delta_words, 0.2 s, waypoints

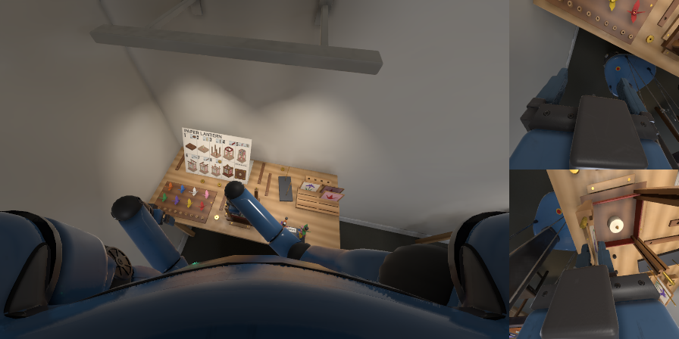R -76 802 274, 0 100 0, 23 0 97, 18. L -395 711 194, -8 99 9, 100 8 0, 94. Base. Camera 965, 0 84 54, 100 0 0

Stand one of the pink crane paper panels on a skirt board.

R right 10 up 48 away 3 tipaway 0 L right 0 B500500500
